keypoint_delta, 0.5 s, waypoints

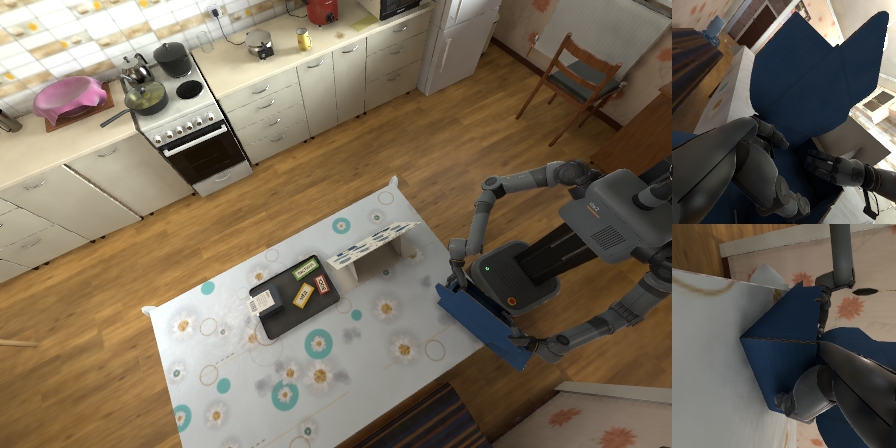R 427 1365 311, -57 66 -49, 66 0 -76, 4, tips 15 39 122, 25 59 123, 6 60 123, -14 61 120. L 593 1331 177, -45 11 89, 88 -11 46, 48, tips 20 -2 124, 27 -89 125, 6 -44 73, -13 -41 66. Base. Camera 1403, -6 89 44, 100 7 0

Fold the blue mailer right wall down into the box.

R501513501501498495495498501t506527487i499487494m500496499r500497499 L500506500496500498504500502t497498500i500500500m500500499r500500499 B500500500
